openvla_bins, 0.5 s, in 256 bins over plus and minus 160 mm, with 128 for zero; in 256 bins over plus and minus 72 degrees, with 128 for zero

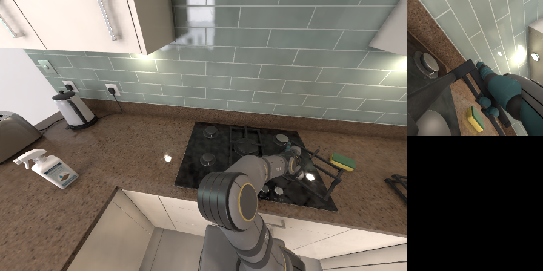R 411 105 625, 46 51 73, 61 -78 15, 0, tips 50 85 63, 18 42 67, 4 40 66. Base. Head 10 43. Camera 619, 0 -73 -68

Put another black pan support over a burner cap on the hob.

52 94 172 128 115 116 0 128 128 128 128 128 128 128 128 128 128 128 128 128 128
